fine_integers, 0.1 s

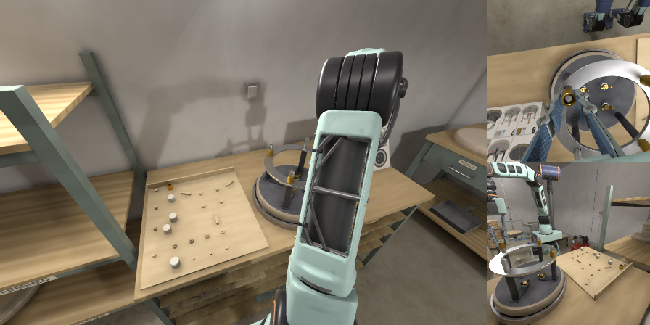R 426 -387 267, 0 0 -100, -13 99 0, 25. Base. Camera 2 108 680, 75 -25 -61, -31 -95 0
42591,-38705,26730,2091,-31303,-59,2457,0,0,0

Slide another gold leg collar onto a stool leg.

42574,-38697,25049,2092,-31309,-49,18,0,6,3
